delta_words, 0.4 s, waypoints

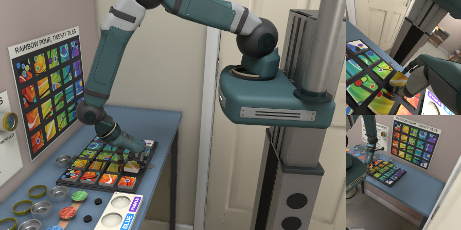R -117 548 819, -5 98 20, 100 5 -3, 26, tips 15 19 124, 15 75 125, 6 45 63. Base. Camera 593, 1 41 91, 100 -2 0

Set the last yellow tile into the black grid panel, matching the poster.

R left 2 down 9 near 1 tipaway 0 close 14t501510499i501490499m500499501 B501500500
